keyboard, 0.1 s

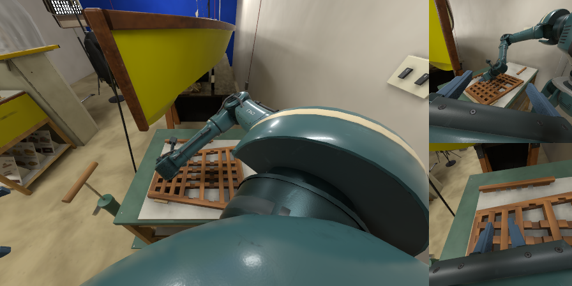R -181 503 434, -15 63 76, 98 1 19, 30. L -391 278 90, 78 7 62, 60 21 -77, 110. Base. Head -53 43. Camera 613, 0 69 73, 100 0 0

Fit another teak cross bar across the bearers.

R> d1 w11 q4
